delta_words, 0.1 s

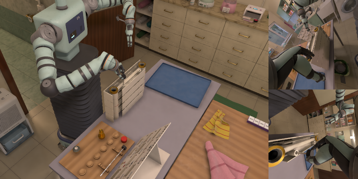R -32 814 955, 44 89 -9, 18 0 98, 12, tips 13 23 105, 13 57 105, 5 38 53. L -7 799 1288, 0 100 0, -16 0 99, 66, tips 13 1 104, 18 -79 106, 3 -78 106. Base. Camera 1968, 3 69 72, 100 -4 0

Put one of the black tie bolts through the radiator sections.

R down 26 tipaway 0 close 12t500509498i501492498m500500500 L right 0 open 1t500500500i500500500 B500500500
